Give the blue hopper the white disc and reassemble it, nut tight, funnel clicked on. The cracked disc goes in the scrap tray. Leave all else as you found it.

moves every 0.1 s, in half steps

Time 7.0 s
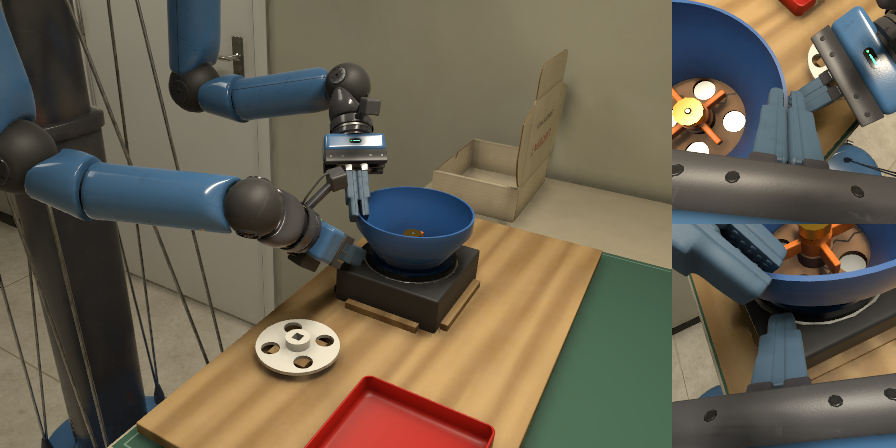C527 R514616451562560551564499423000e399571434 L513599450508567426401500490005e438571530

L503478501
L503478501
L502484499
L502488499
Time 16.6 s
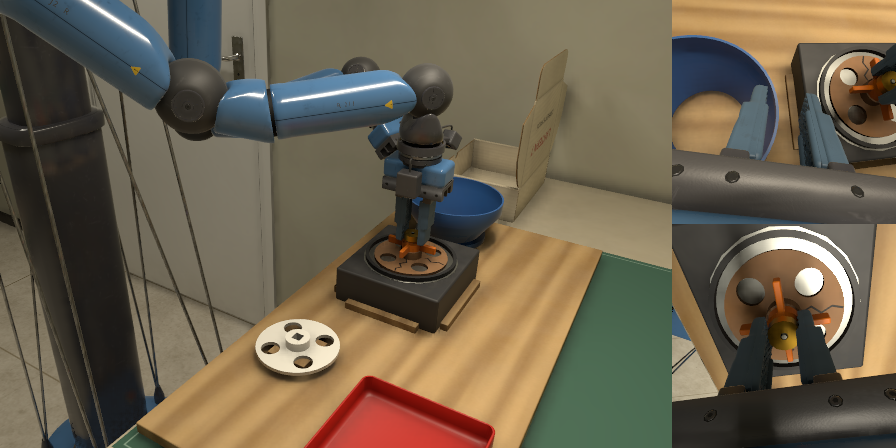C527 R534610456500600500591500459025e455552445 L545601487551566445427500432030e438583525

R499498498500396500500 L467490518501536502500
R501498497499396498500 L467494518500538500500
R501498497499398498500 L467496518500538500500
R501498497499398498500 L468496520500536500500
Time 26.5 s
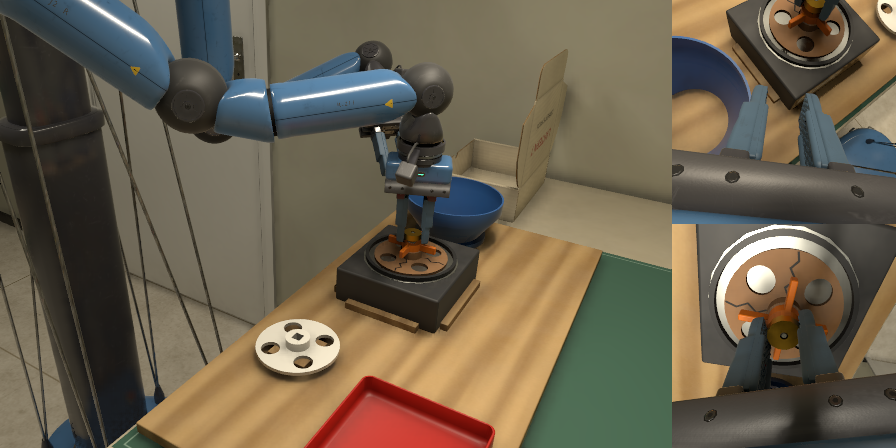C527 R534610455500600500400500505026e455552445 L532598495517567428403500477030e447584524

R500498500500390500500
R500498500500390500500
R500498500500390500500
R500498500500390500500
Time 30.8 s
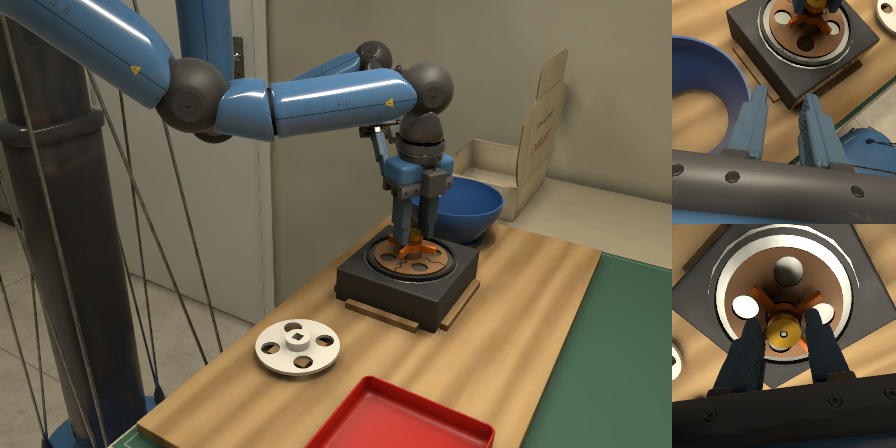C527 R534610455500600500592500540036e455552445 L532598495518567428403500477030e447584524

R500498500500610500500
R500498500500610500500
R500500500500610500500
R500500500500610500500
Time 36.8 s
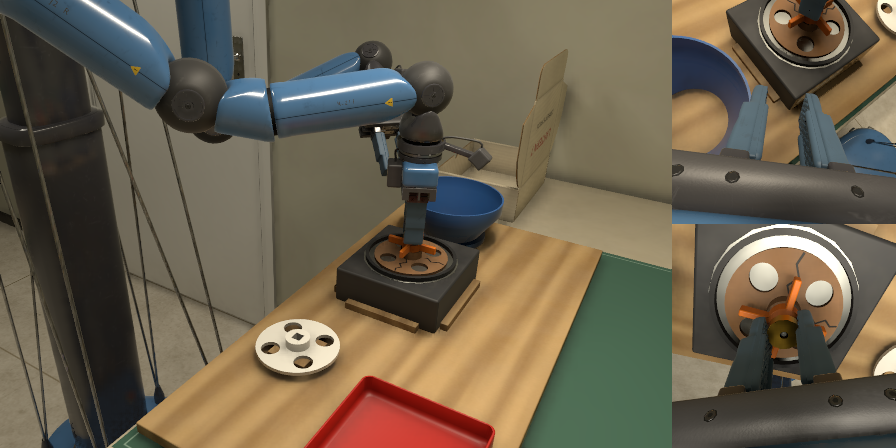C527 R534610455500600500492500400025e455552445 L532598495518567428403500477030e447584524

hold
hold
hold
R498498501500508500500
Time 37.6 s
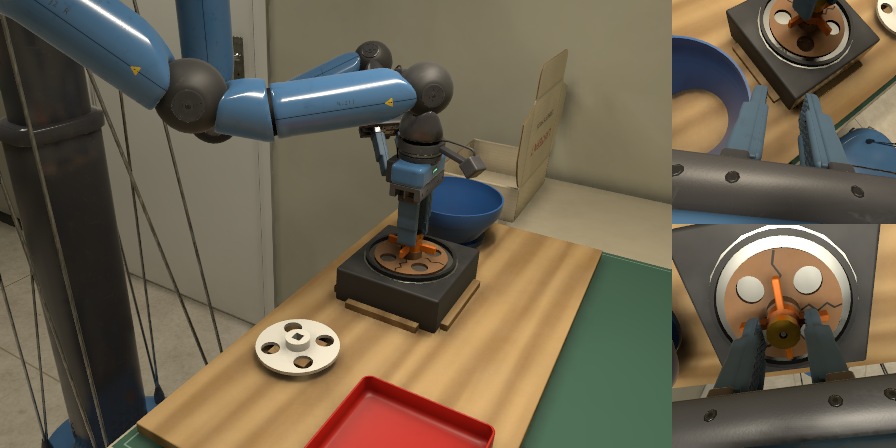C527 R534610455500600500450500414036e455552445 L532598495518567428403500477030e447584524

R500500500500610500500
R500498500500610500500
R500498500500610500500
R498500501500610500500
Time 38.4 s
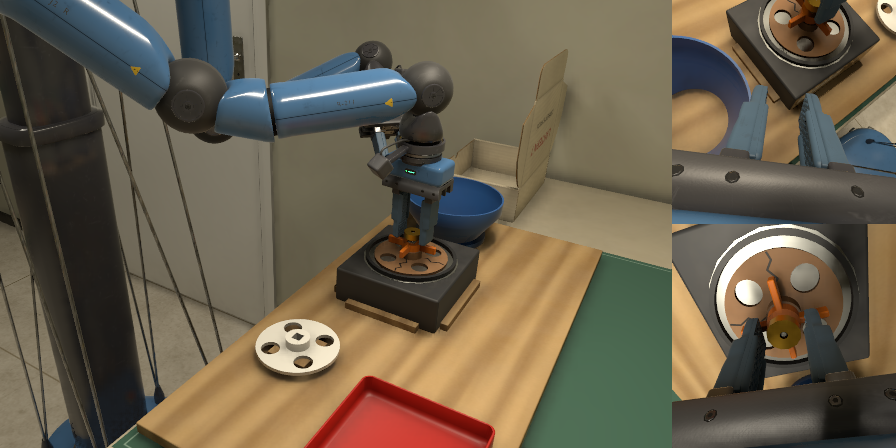C527 R534610455500600500426500567036e455552445 L532598495518567428403500477030e447584524

R500500500500610500500
R500500500500610500500
R500500500500610500500
R500500500500610500500
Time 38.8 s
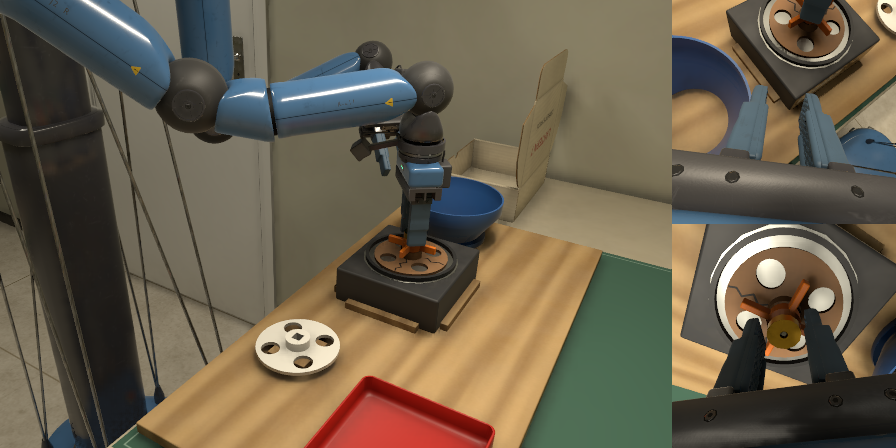C527 R534610455500600500500500600036e455552445 L532598495518567428403500477030e447584524

R500498500500612500500
R500498500500612500500
R498500501500610500500
R497500499500610500500
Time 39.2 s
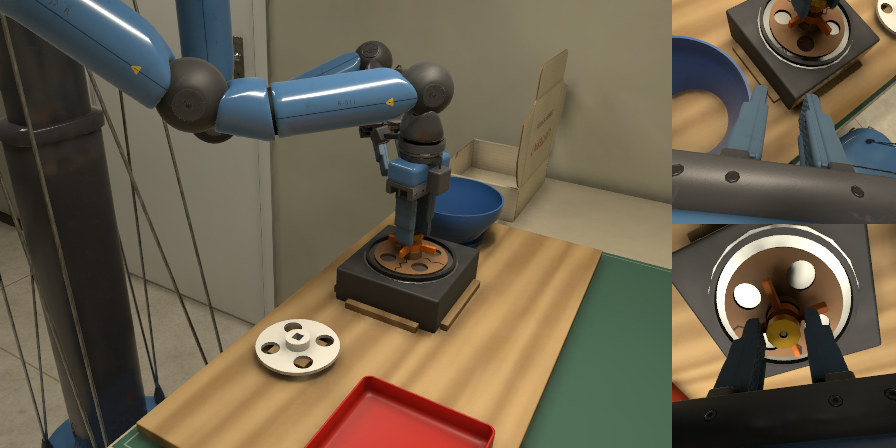C527 R534610455500600500575500567036e455552445 L532598495518567428403500477030e447584524

R500500500500610500500
R500500500500610500500
R500498500500610500500
R500498500500610500500
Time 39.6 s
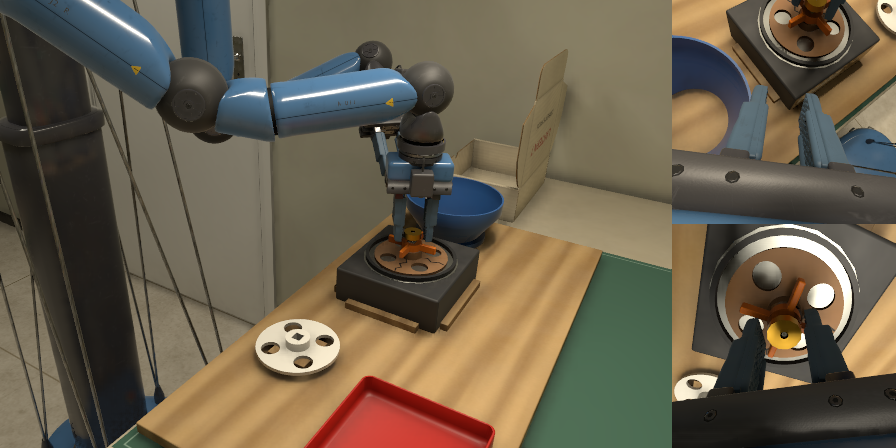C527 R534610455500600500600500500036e455552445 L532598495518567428403500477030e447584524

R500500500499610498500
R500500500499610498500
R498500501500610500500
R500498500500602500500
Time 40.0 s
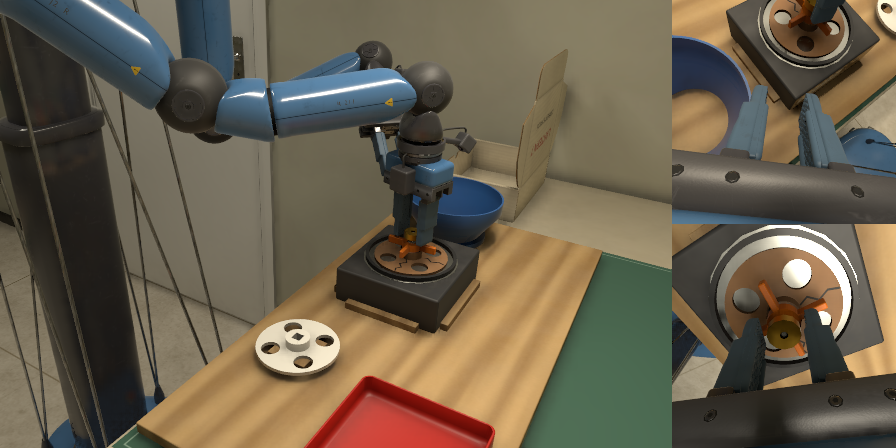C527 R534610455500600500558500419036e455552445 L532598495518567428403500477030e447584524

R500500500500564500500
hold
R499500498500504500500
hold
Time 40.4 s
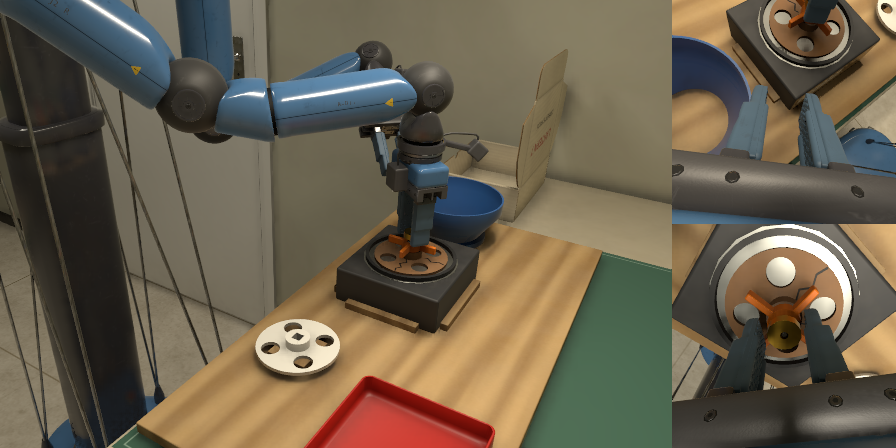C527 R534610455500600500533500406036e455552445 L532598495517567428403500477030e447584524

hold
R498498501500498500464
hold
hold
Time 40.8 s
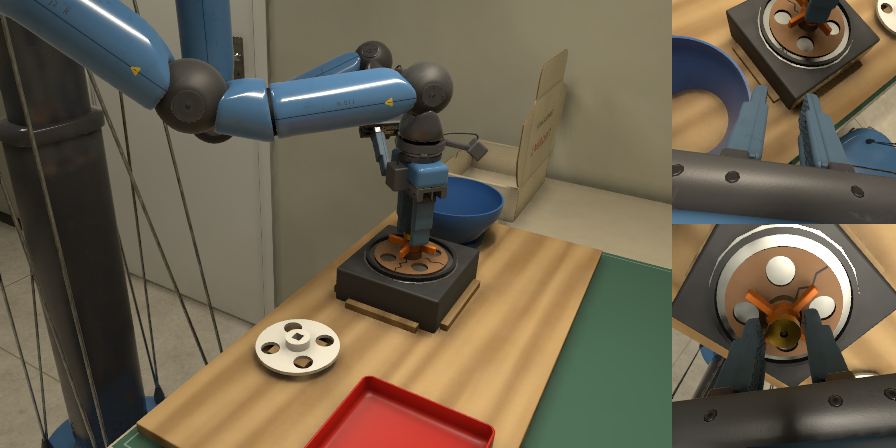C527 R534610455500600500534500406036e455552445 L532598495518567428403500477030e447584524

R500500500
hold
hold
R500500500500494500500
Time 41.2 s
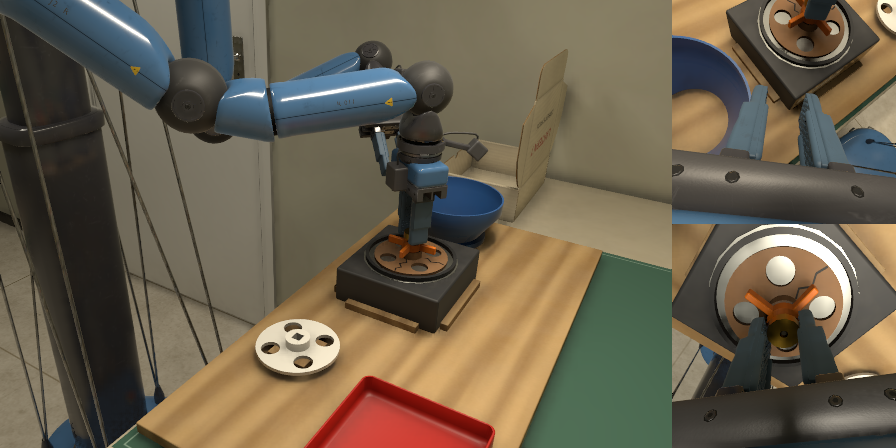C527 R534610455500600500534500406026e455552445 L532598495518567428403500477030e447584524

R500500500500454500500
R500500500500412500500
R500500500500394500500
R500500500500390500500
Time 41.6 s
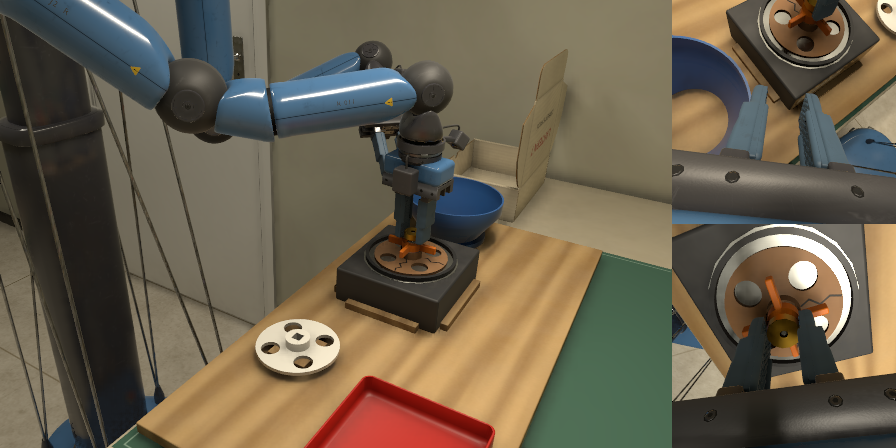C527 R534610455500600500584500446026e455552445 L532598495518567428403500477030e447584524

R500500500500390500500
R500500500500390500500
R500500500500390500500
R498500501500390500500
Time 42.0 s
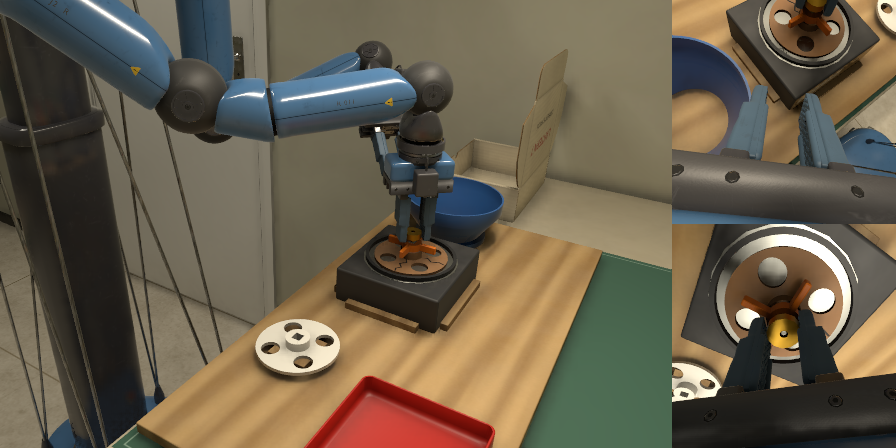C527 R534609455500600500597500526026e455552445 L532598495518567428403500477030e447584524

R498500501500388500500
R498500501500388500500
R498500501500390500500
R498500501500390500500
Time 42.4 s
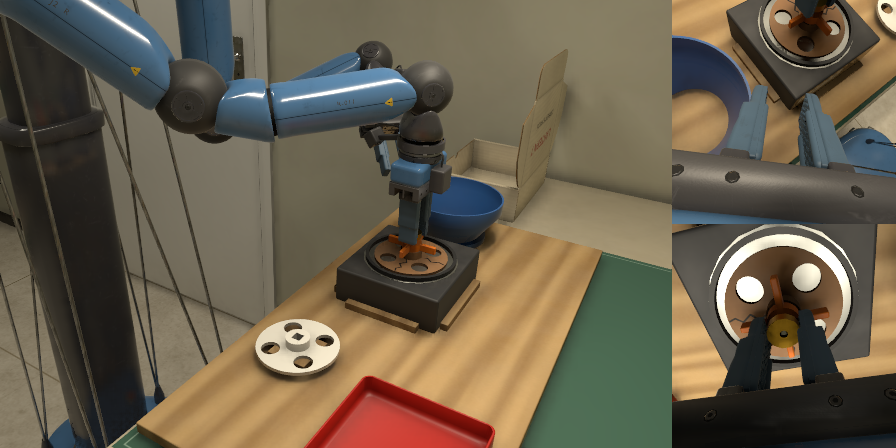C527 R534609455500600500545500589026e455553445 L532598495517567428403500477030e447584524

R498500501500390500500
R498500501500390500500
R498500501500390500500
R497500499500390500500
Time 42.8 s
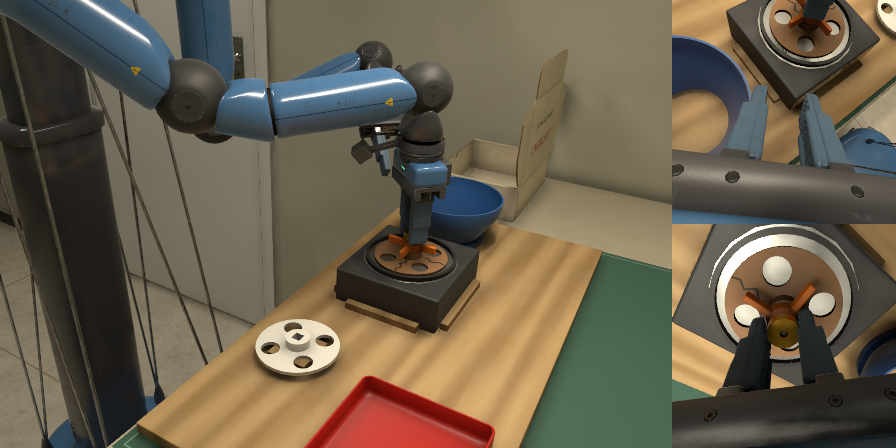C527 R534609455500600500464500593026e455552445 L532598495517567428403500477030e447584524

R497500499500390500500
R497500499500390500500
R497500499500390500500
R499500498500388500500
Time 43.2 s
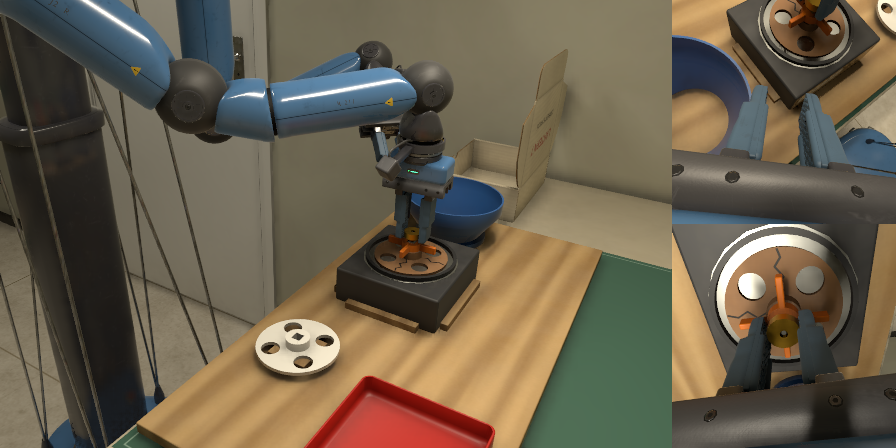C527 R534609456500600500407500536026e455553445 L532598495517567428403500477030e447584524

R499500498500388500500
R499500498500390500500
R499500498500390500500
R499500498500390500500
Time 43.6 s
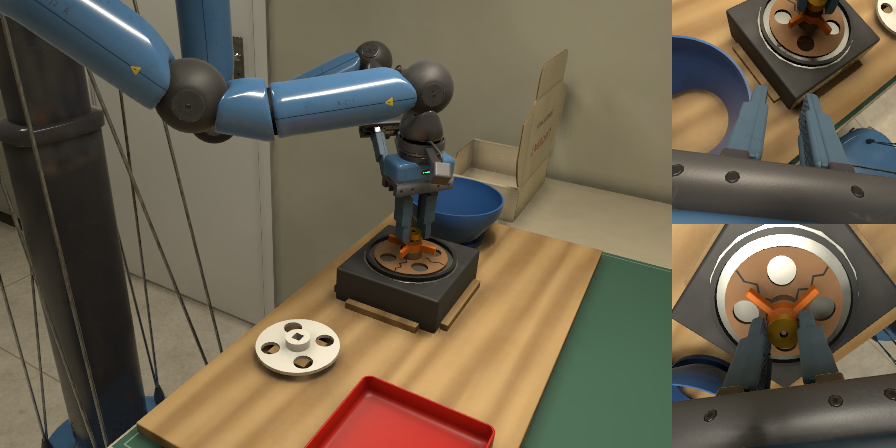C527 R534609456500600500407500464026e455552445 L532598495518567428403500477030e447584524

R499500498499390498500
R500500500500390500500
R500500500500390500500
R500500500500396500500
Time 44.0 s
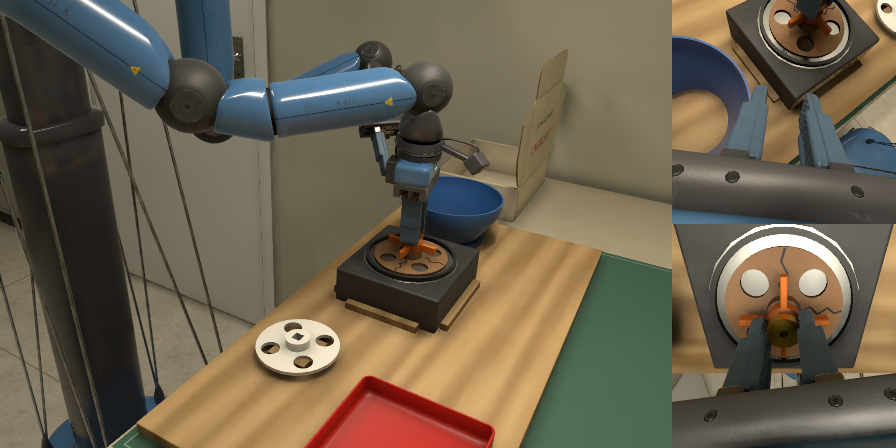C527 R534609455500600500464500407026e455552445 L532598495518567428403500477030e447584524

R500500500500436500500
R500500500500478500500
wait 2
R500500500500500500510
hold
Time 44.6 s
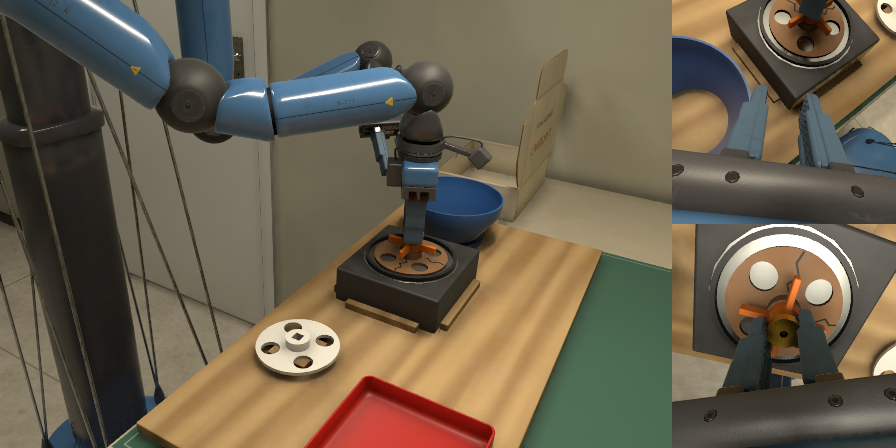C527 R534609455500600500492500400026e455552445 L532598495518567428403500477030e447584524

hold
hold
R500500500500508500500
R500500500500546500500
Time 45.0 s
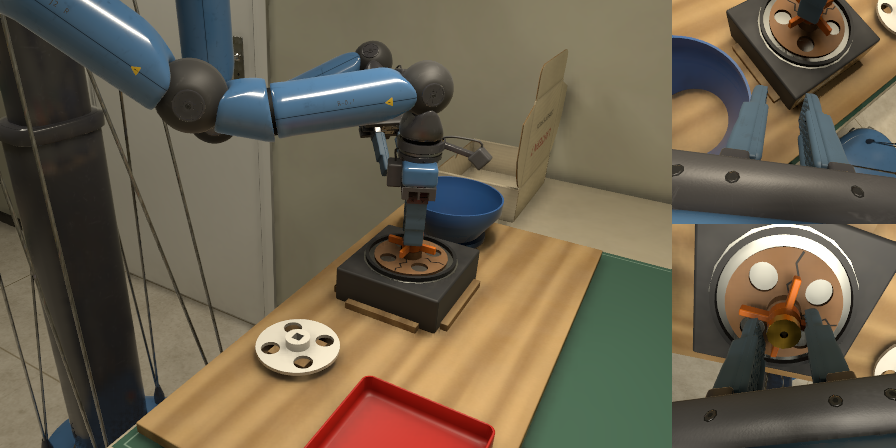C527 R534610455500600500490500401036e455552445 L532598495517567428403500477030e447584524

R500498500500588500500
R500498500500606500500
R500498500500610500500
R500500500500610500500
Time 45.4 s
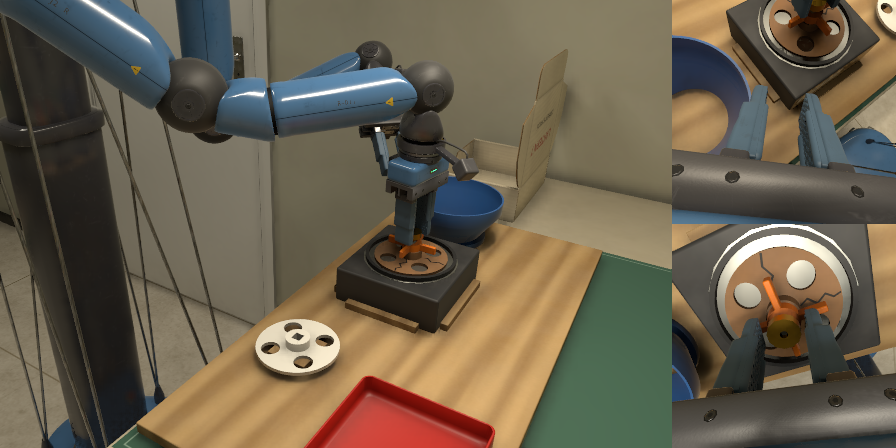C527 R534609455500600500426500433036e455552445 L532598495518567428403500477030e447584524

R500500500500610500500
R499500498500610500500
R500500500500610500500
R500500500500612500500
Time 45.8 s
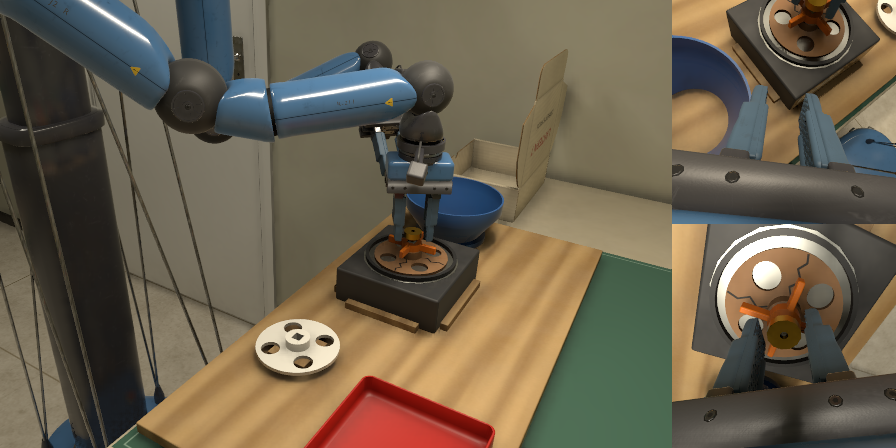C527 R534609455500600500400500500036e455552445 L532598495517567428403500477030e447584524

R498498501500610500500
R498498501500610500500
R500500500500610500500
R500500500500610500500
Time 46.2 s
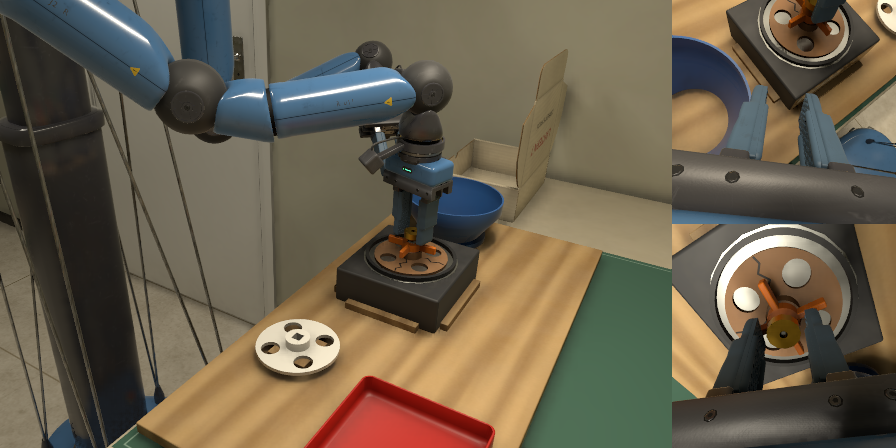C527 R534609455500600500441500581036e455553445 L532598495518567428403500477030e447584524

R500500500500610500500
R500500500500610500500
R500500500500610500500
R500500500500610500500
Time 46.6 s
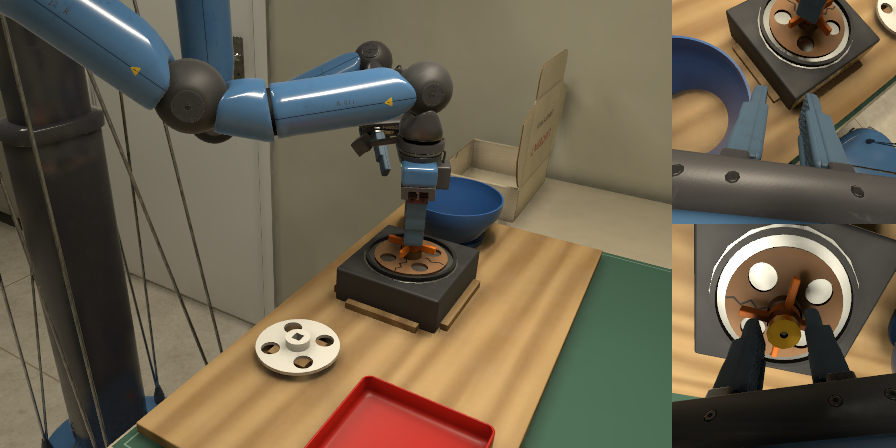C527 R534609455500600500521500598036e455552445 L532598495518567428403500477030e447584524

R498498501500610500500
R500498500502610499500
R500500500502610499500
R499500498500612500500
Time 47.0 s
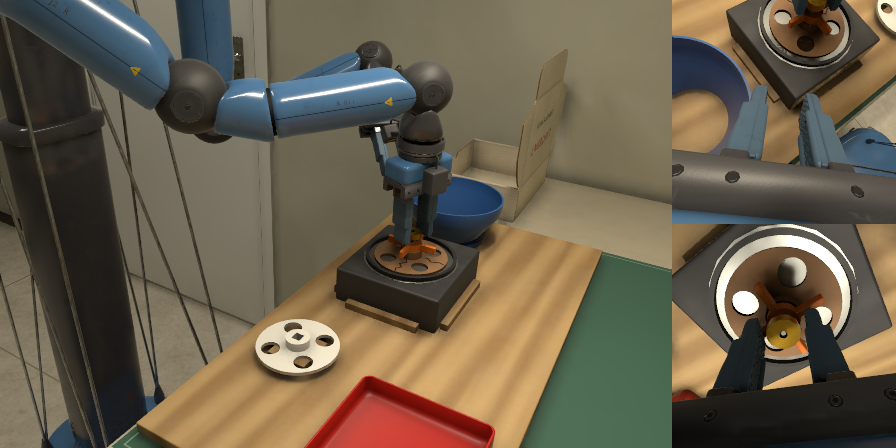C527 R534609455500600500587500550036e455553445 L532598495518567428403500477030e447584524

R497500499500612500500
R500500500500610500500
R500500500500610500500
R500498500500610500500
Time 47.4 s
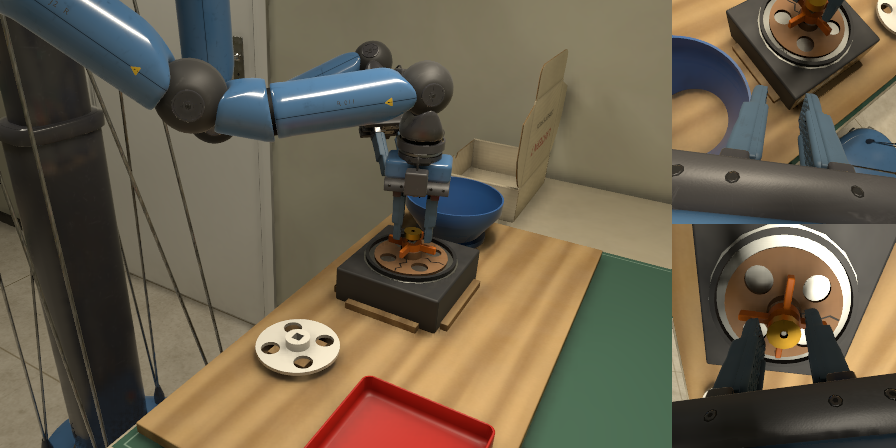C527 R534610455500600500595500469036e455552445 L532598495518567428403500477030e447584524

R500498500502610499500
R500500500502610499500
R498500501500602500500
R498500501500564500500
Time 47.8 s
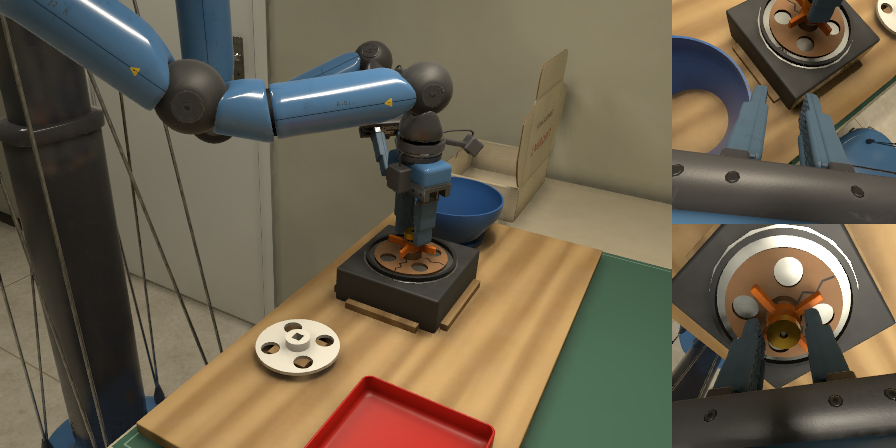C527 R534609455500600500542500409036e455553445 L532598495518567428403500477030e447584524

R500500500500522500500
hold
hold
R500498500500500500463
hold
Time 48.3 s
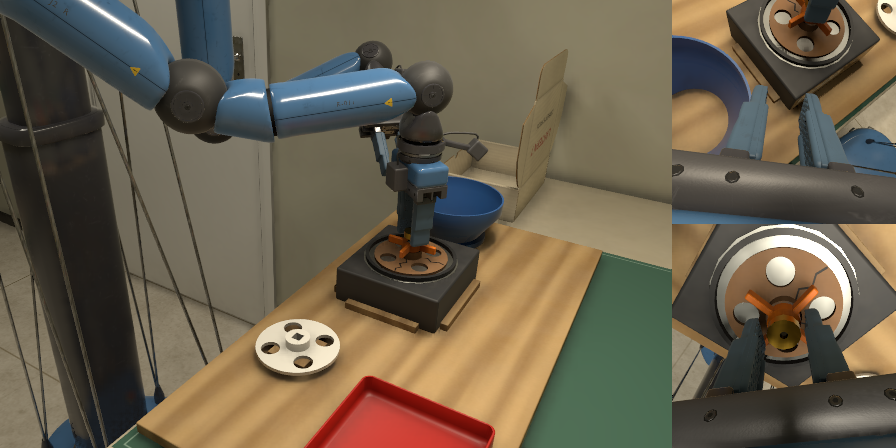C527 R534609455500600500533500406036e455553445 L532598495517567428403500477030e447584524

hold
hold
hold
hold
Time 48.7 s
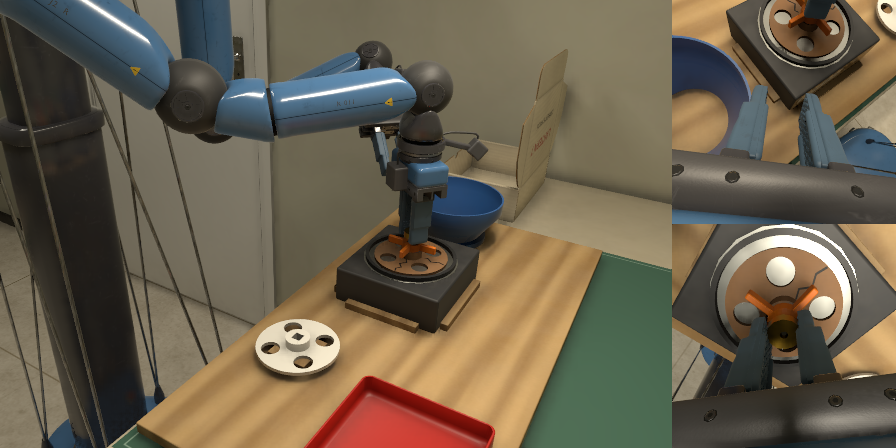C527 R534609455500600500533500406025e455553445 L532598495518567428403500477030e447584524

R500500500500494500500
R500498500500460500500
R500498500500426500500
R500496500500412500500
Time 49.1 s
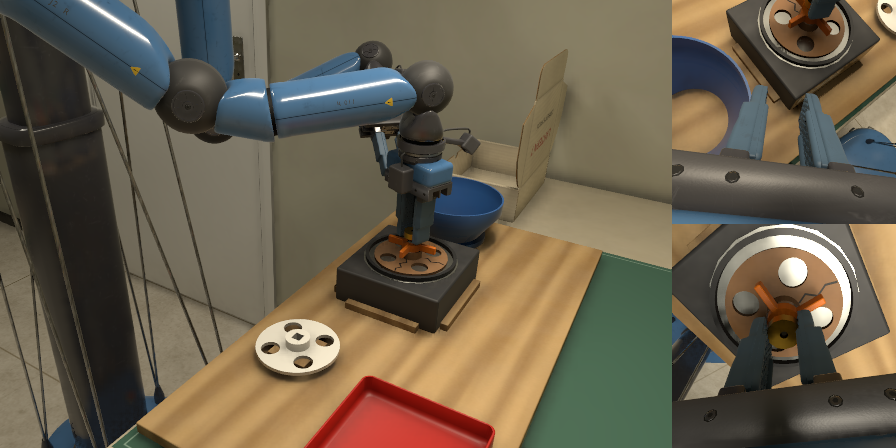C527 R534609455500600500565500424025e455552445 L532598495517567428403500477030e447584524

R500496500500408500500
R500494500500406500500
R500494500500408500500
R500494500500408500500
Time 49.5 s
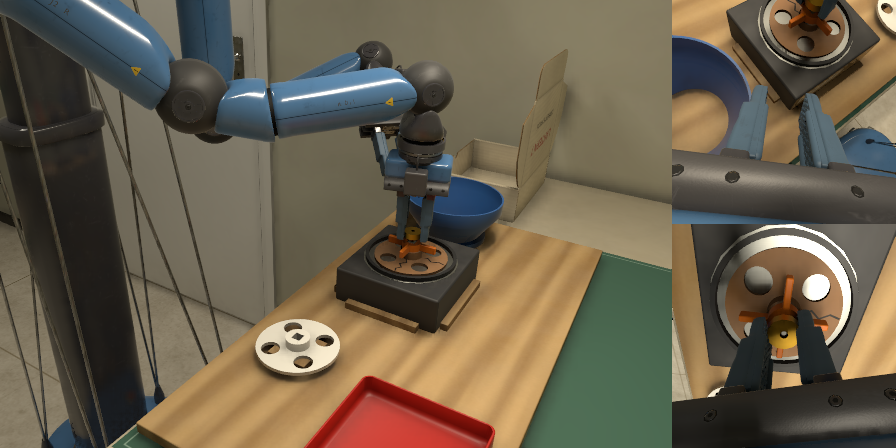C527 R534609455500600500599500485025e455552445 L532598495517567428403500477030e447584524

R500492500500406500500
R500492500500408500500
R500492500500408500500
R500492500500408500500
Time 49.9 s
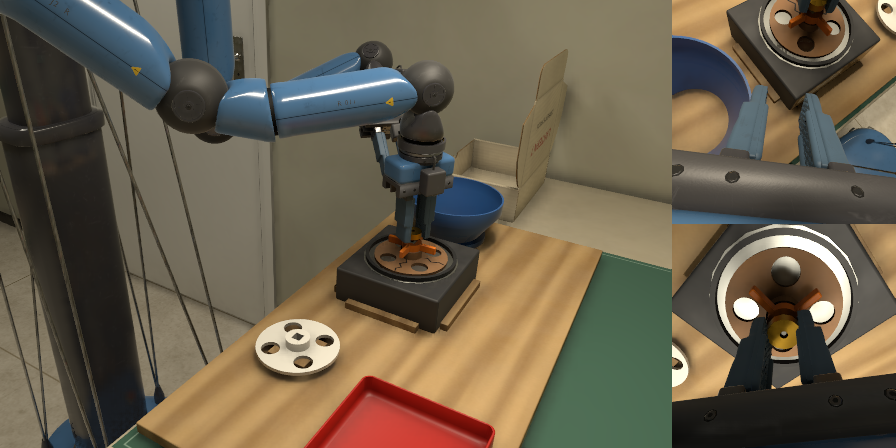C527 R534609455500600500585500552025e455552445 L532598495517567428403500477030e447584524

R500492500499414498500
R500492500500446500500
R497500499500480500500
hold
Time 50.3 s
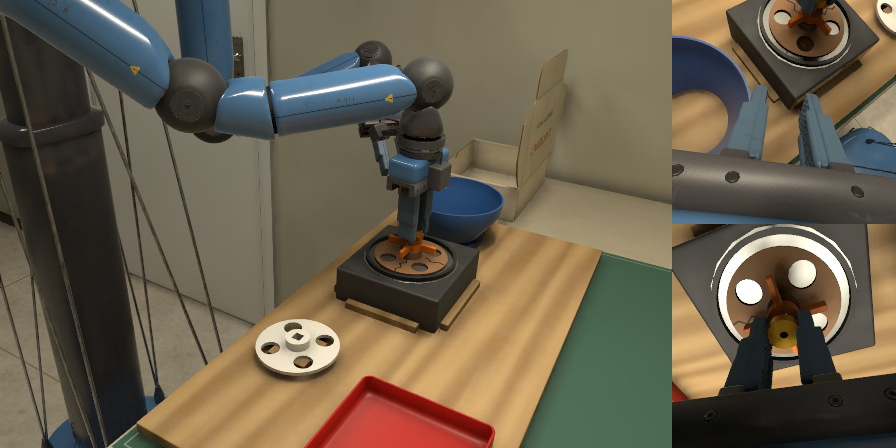C527 R534608455500600500563500577025e455552445 L532598495518567428403500477030e447584524

hold
hold
hold
R497474495500506500500 L498498501500500500522
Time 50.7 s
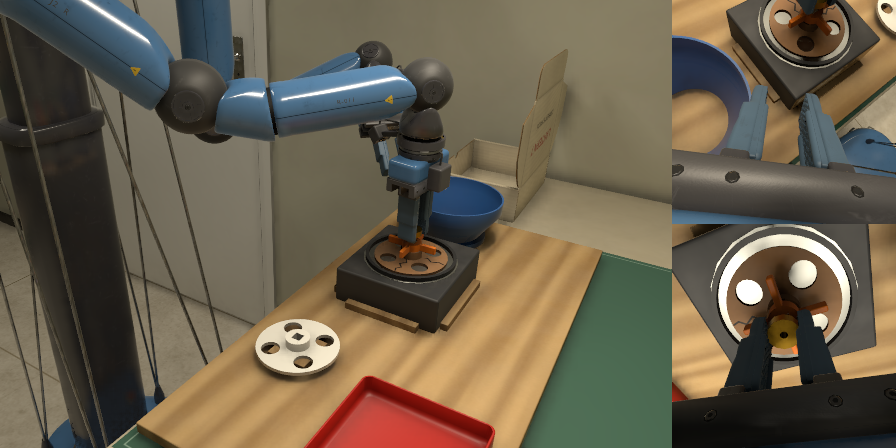C527 R534608455500600500564500577025e455553445 L532598495517567428403500477030e447584524

R493456485500512500500 L500500496
R486470466500522500500 L501502471
R481494453500532500500 L502504445
R479504447500536500500 L504506425
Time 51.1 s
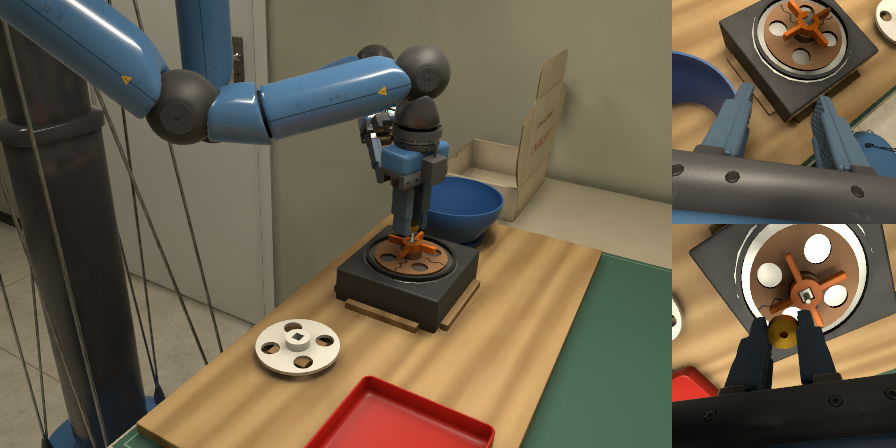C527 R531603448501600500577500563025e452555442 L532599487517567428403500477052e446584524

R481508446501536502500 L505506415
R482508448501536502500 L505506412
R480508449500538500500 L508506413
R480506449499538498500 L505506412
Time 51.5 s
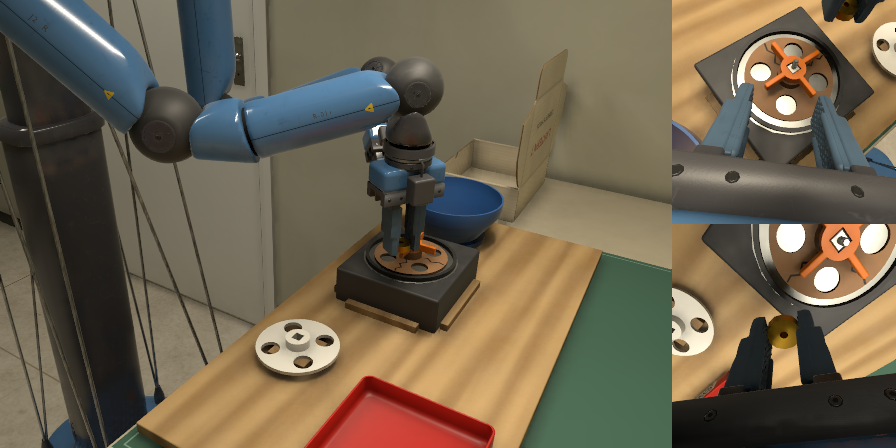C527 R527605436500600501592500539025e448560437 L533601468517567428403500477052e447584525

R479508447498536501500 L503506414
R479508447498536501500 L504504425
R480510449500536500500 L505504443
R484512454500536500500 L503500470
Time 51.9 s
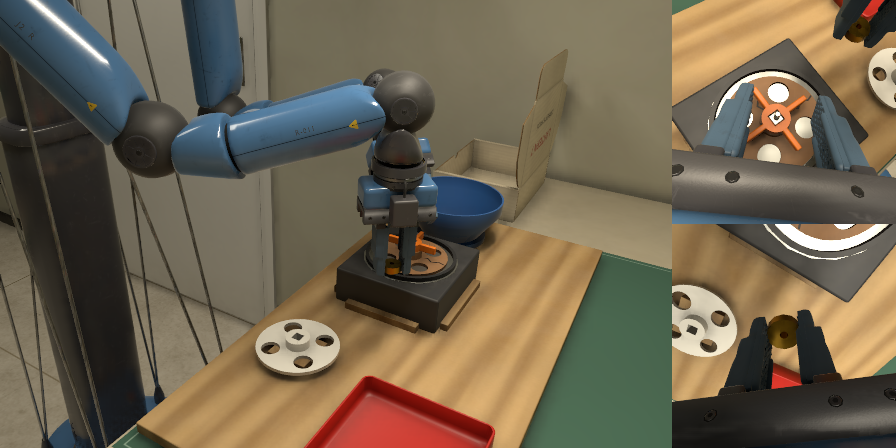C527 R523607426500600500599500515025e445563432 L534602454517567428403500477052e451584523

R484518458500536500500 L501498490
R486522466500536500500
R488528472500536500500
R492536479500536500500
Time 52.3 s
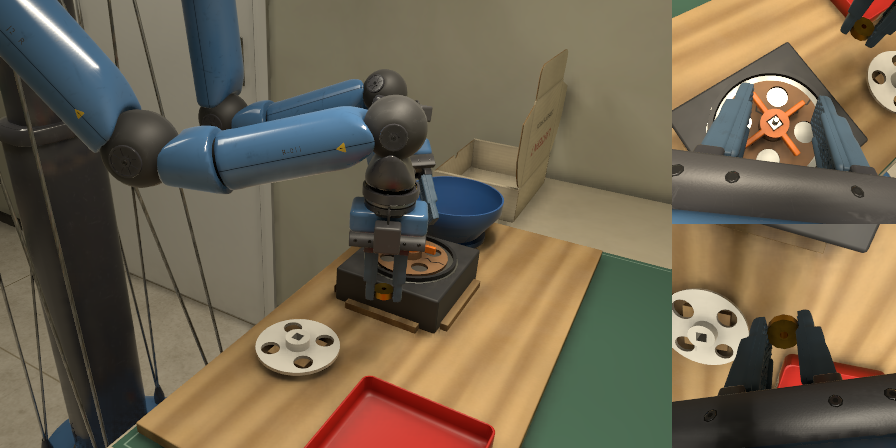C527 R520613417500600500599500484025e442565429 L534602453517567428403500477052e452584523

R495542484500538500500
R498548492500538500500
R498552497499536498500
R500552500499534498500
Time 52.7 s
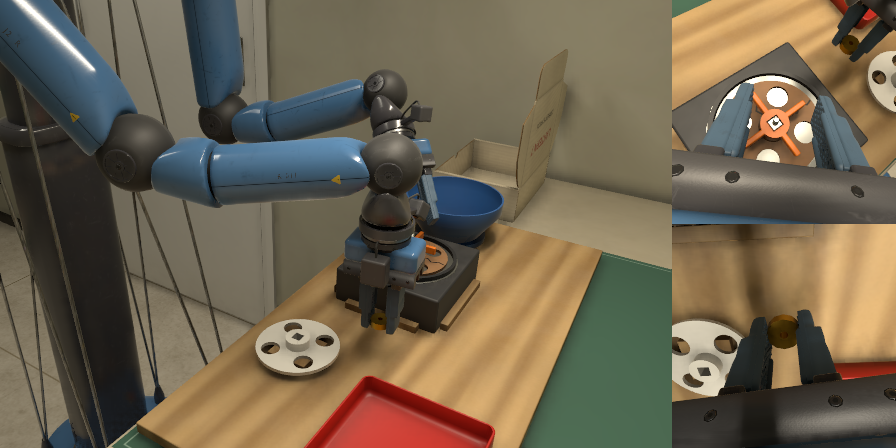C527 R519622415500600500592500460025e440566428 L534602453517567428403500477052e452584523

R498552501500534500500
R498544501500524500500
R500536500500512500500
R500520500
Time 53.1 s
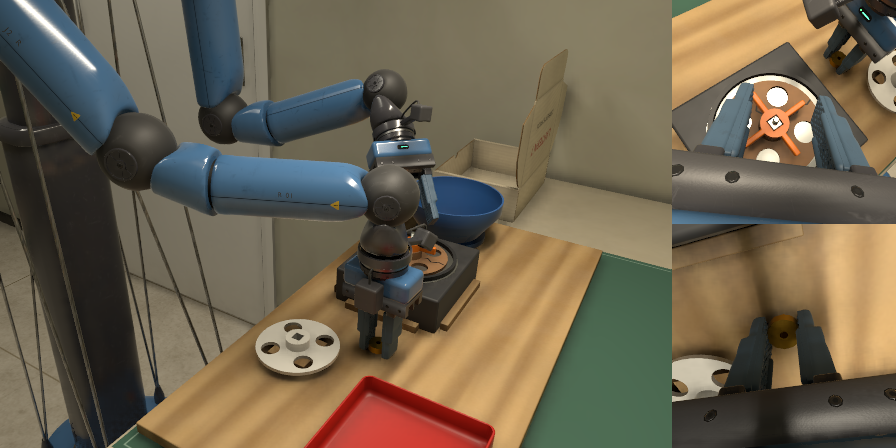C527 R519633416500600500583500444025e441566428 L534602453517567428403500477052e452584523

R500504500500502500500
hold
hold
R500502500500500500530 L503518501
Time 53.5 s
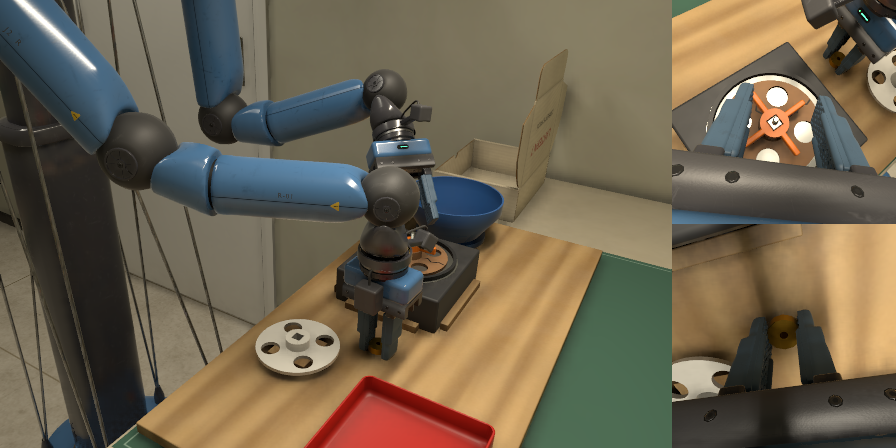C527 R519633416500600500582500443025e441566428 L534603453518567428403500477052e452584523

L505536501
L504542502
L503536501500502500500
L501520502
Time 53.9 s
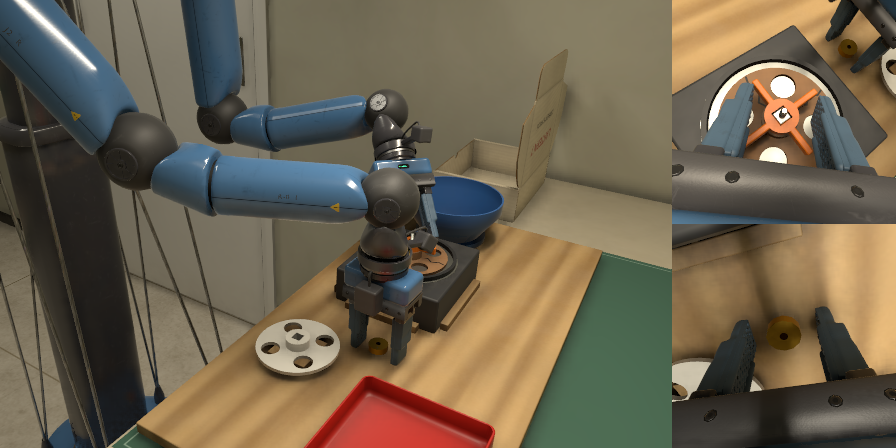C527 R519633416500600500582500443053e441566428 L535610453517567428403500477052e451584524

R500498500 L500504500500500500500
hold
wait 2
L500500500500500500460
L501500502500500500460
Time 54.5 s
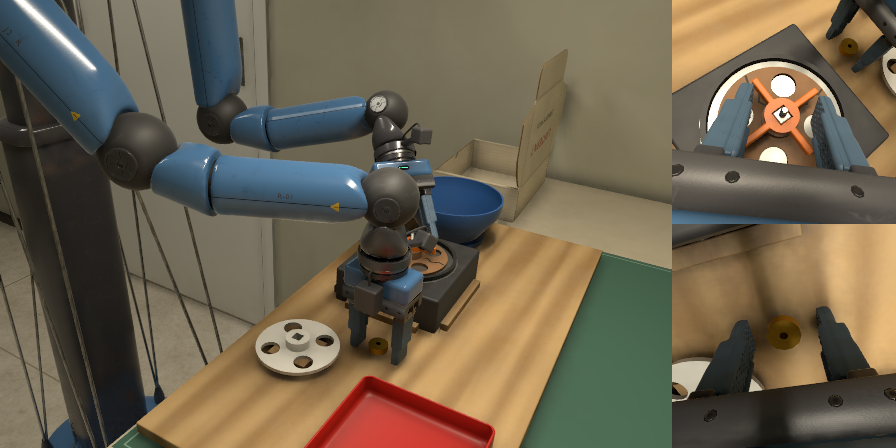C527 R519633416500600500582500443055e441566428 L535611453517567428403500477052e451584524

L500500500500500500460
hold
L500498500500500500460
L500498500500500500470
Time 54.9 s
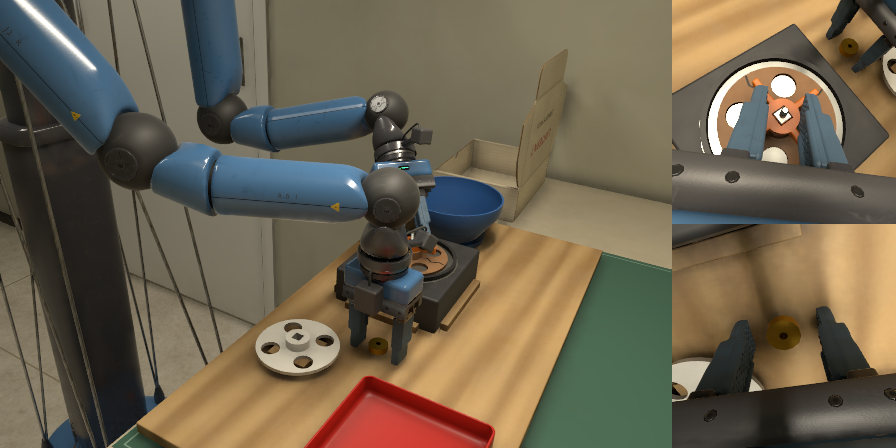C527 R519633416500600500582500443055e441566428 L535611453517567428403500478029e451584524

L500500500
hold
R500484500 L498486501
R501454502502500499500 L498464501
R501432502507504493500 L499448505
